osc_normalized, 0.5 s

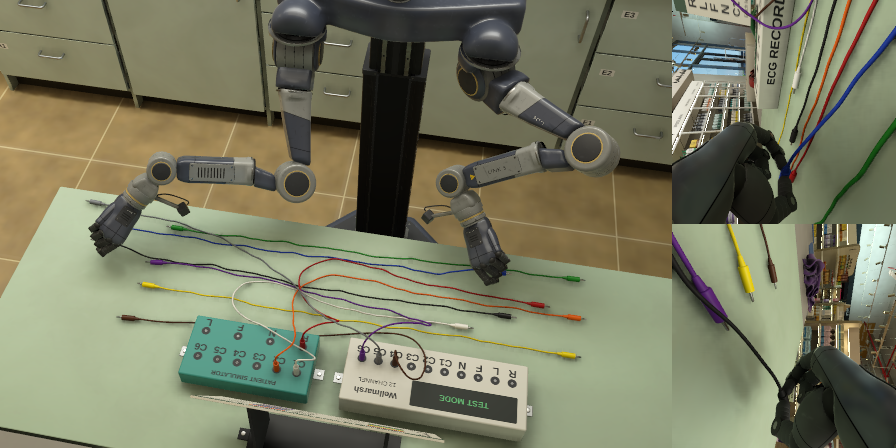R 479 -602 45, 5 -71 -71, 100 1 6, 0, tips 17 35 106, 18 57 108, 6 43 65, -10 41 57, -21 41 52. L 395 314 46, 5 71 -71, -100 0 -6, 0, tips 17 -35 106, 20 -57 108, 6 -44 65, -9 -41 58, -21 -40 52. Base. Camera 1362 103 1427, -60 -10 -80, -18 98 1

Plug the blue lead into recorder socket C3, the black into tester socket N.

[0.002, 0.020, 0.058, 0.005, -0.004, 0.000, 1.00, 0.000, 0.000, 0.000, 0.000, 0.000, 0.000, 0.000, 0.011, -0.012, -0.004, 0.015, -0.005, 0.000, 0.000, 0.000, 0.003, -0.015, 0.058, -0.005, -0.004, 0.000, 1.00, 0.000, 0.000, 0.000, 0.000, 0.000, 0.000, 0.000, -0.006, -0.006, -0.004, -0.015, -0.002, -0.003, -0.010, -0.004, 0.000, 0.000, 0.000]
